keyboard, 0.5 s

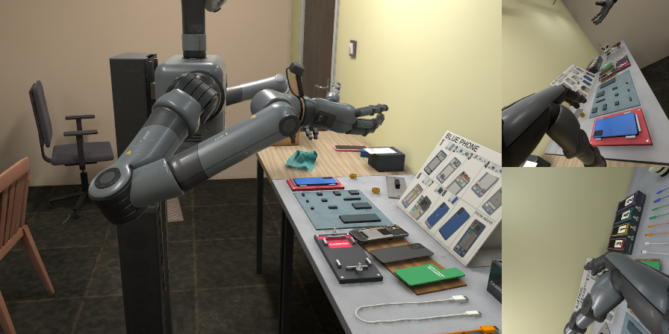R 241 178 1034, 59 -17 79, 77 42 -48, 96, tips 17 -13 122, 29 106 123, 6 107 125, -18 107 121. L 203 448 1734, 20 94 -28, -54 35 76, 96, tips 17 13 122, 29 -106 123, 6 -107 125, -13 -40 66. Base. Camera 610, 0 31 95, 100 -1 0

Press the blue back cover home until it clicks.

esc
